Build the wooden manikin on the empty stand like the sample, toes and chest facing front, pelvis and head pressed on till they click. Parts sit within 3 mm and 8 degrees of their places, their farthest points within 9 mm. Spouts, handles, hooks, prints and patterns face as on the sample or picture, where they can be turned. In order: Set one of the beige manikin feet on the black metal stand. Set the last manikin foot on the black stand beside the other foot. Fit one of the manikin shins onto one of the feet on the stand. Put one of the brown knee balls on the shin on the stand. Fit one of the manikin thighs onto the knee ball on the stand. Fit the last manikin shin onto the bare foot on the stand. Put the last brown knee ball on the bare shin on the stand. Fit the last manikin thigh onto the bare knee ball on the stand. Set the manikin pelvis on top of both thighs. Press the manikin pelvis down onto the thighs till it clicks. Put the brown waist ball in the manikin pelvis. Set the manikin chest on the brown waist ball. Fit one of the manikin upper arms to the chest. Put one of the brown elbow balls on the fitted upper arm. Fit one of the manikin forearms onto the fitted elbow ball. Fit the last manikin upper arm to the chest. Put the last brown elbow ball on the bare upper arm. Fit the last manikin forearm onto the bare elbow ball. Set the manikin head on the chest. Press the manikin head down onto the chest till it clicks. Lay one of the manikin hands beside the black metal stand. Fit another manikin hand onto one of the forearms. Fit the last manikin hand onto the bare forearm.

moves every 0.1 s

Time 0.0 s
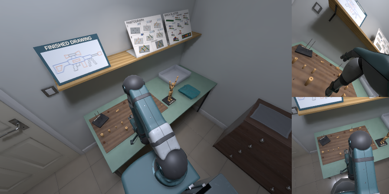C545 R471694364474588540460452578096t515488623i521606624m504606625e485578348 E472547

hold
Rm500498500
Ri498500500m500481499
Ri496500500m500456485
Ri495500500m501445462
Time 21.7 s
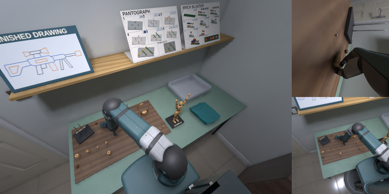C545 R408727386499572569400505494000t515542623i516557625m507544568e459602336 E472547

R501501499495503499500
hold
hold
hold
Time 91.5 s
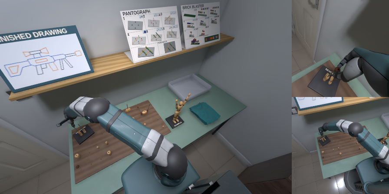C545 R359683357494598481426509567007t515531625i516562626m506544567e453583317 E472547

R498506497498501498500
R498505499
R499504500
R500503500
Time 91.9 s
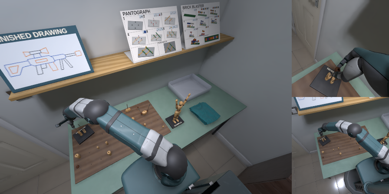C545 R359686357496598479427512568007t515531625i516562626m506544567e452585317 E472547

R500502500
R500502500
R500503500
R501503500
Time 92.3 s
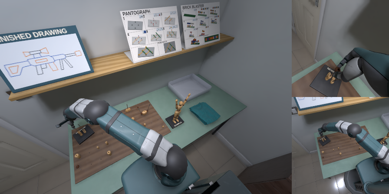C545 R359687357496598479427512568007t515531625i516562626m506544567e451586317 E472547

R501502500
R500501500
hold
hold
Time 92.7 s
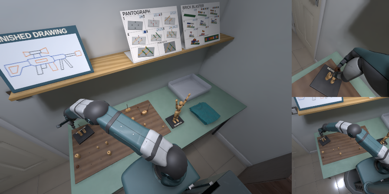C545 R359688357496598479427511568007t515531625i516562626m506544567e451586317 E472547

hold
R501506500499501499500
R501514500498502499500
R500523500498502500500
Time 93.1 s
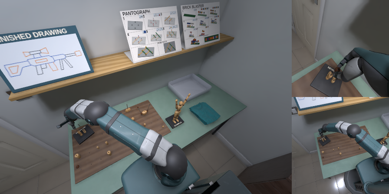C545 R359690356496597478428513568007t515531625i515563626m506544567e450589318 E472547

R500528500
R501529500
R501528500
R500523500500500500500t501507498
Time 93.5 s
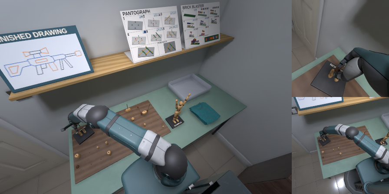C545 R359702356496597477429513569007t516531625i515563626m506544567e449597319 E472547

R500517500t501506498
R500509500
hold
hold
